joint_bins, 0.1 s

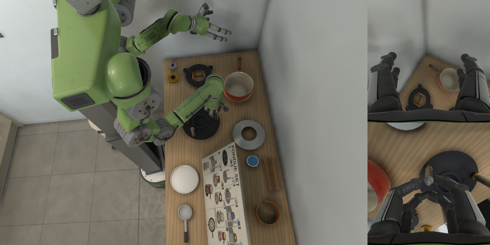R joints -25 -25 39 86 137 125 -49, 361 -65 865, 0 1 -100, -86 -50 0, 10, tips 18 -12 146, 18 14 146, -18 5 145, -18 -5 145. L joints -16 -61 70 116 127 91 -91, 457 201 1162, 79 21 -58, 26 -96 0, 126, tips 18 74 147, 18 -74 147, -18 -74 147, -18 74 147. Torso joints 816. Base. Camera 201 -607 2040, -1 40 -91, 96 -24 -11

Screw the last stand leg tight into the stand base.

128 131 125 128 127 130 153 0 128 128 128 128 128 128 128 128 128 128 128 128 128 128 128 128 128 128 128 255 128 128 128 128 128 128 128 128 128 128 128 128 128 128 128 128
